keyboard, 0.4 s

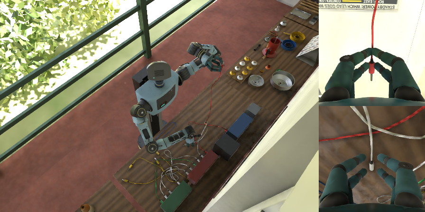R 168 1745 728, 5 100 1, 13 0 -99, 23, tips 19 -20 131, 19 19 131, -19 19 131, -19 -19 131. L 333 1086 951, 71 10 -70, 70 1 72, 0, tips 19 6 130, 19 -5 131, -19 -12 131, -19 12 131. Base. Camera 2594, -4 85 53, 100 5 0

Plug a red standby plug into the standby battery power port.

R> x1 L> f5 s1 i1 j1
